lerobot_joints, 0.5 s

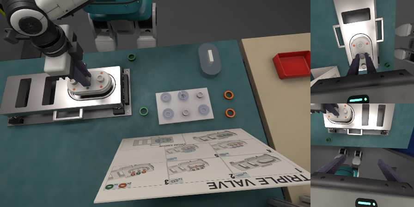R joints 145 47 -105 119 -45 96 -110, 300 -180 1119, 0 0 -100, 0 -100 0, 128. L joints 115 2 -110 69 -60 83 -23, 497 -17 988, -1 0 -100, -99 -11 1, 22. Torso joints 324. Base. Camera 751 232 1476, -33 -4 -94, -3 100 -4
{"right_j1.pos": 145.5, "right_j2.pos": 46.5, "right_j3.pos": -105.1, "right_j4.pos": 119.0, "right_j5.pos": -45.0, "right_j6.pos": 95.9, "right_j7.pos": -110.4, "right_grip.pos": 100, "left_j1.pos": 114.7, "left_j2.pos": 2.2, "left_j3.pos": -109.8, "left_j4.pos": 68.7, "left_j5.pos": -59.8, "left_j6.pos": 83.4, "left_j7.pos": -23.5, "left_grip.pos": 17, "t1.pos": 324.4, "forward.pos": 0.0, "left.pos": 0.0, "turn_left.pos": 0.0}

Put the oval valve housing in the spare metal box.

{"right_j1.pos": 145.5, "right_j2.pos": 46.6, "right_j3.pos": -105.1, "right_j4.pos": 119.0, "right_j5.pos": -45.0, "right_j6.pos": 95.8, "right_j7.pos": -110.4, "right_grip.pos": 100, "left_j1.pos": 114.0, "left_j2.pos": 1.9, "left_j3.pos": -110.1, "left_j4.pos": 68.6, "left_j5.pos": -60.4, "left_j6.pos": 82.4, "left_j7.pos": -23.2, "left_grip.pos": 8, "t1.pos": 324.7, "forward.pos": -0.1, "left.pos": 0.0, "turn_left.pos": 0.0}
